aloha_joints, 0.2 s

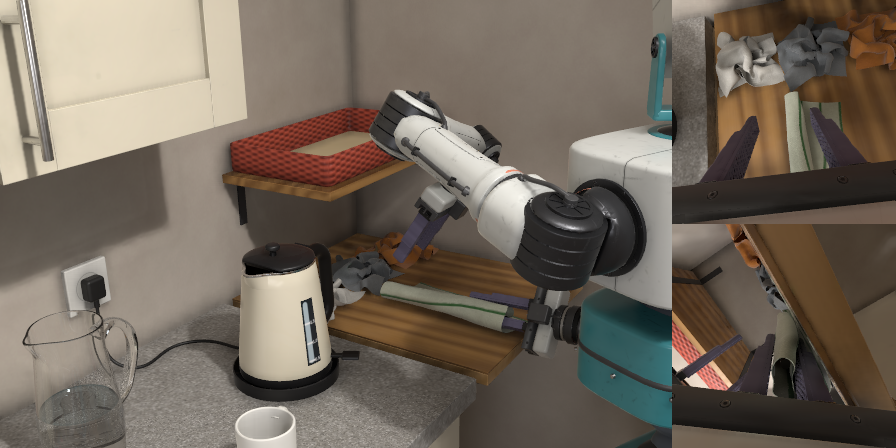R joints -11 7 -28 106 -42 -7 -9, 506 -19 31, 91 40 -5, -29 56 -77, 25. L joints 107 4 -117 77 -100 72 99, 617 49 130, 50 22 -84, 40 -92 0, 70. Torso joints 404. Base. Camera -550 855 672, 83 -45 -33, -49 -87 -4
[1.875, 0.062, -2.049, 1.337, -1.752, 1.260, 1.736, 0.55, -0.197, 0.117, -0.490, 1.844, -0.725, -0.130, -0.151, 0.19, 0.404, 0.000, 0.000, 0.000]

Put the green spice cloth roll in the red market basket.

[1.874, 0.062, -2.050, 1.338, -1.753, 1.259, 1.737, 0.55, -0.198, 0.115, -0.479, 1.840, -0.701, -0.117, -0.009, 0.18, 0.404, 0.000, 0.000, 0.000]
